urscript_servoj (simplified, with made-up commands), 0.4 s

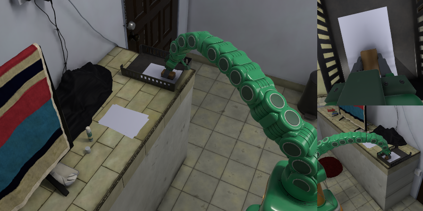R joints 12 22 11 8 2 22 -35, 859 -363 28, 35 0 -94, 2 -100 1, 44. Camera 255 867 1132, 34 -62 -71, -88 -47 -1
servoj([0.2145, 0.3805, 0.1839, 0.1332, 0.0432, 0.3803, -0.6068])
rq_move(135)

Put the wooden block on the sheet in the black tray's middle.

rq_move(100)
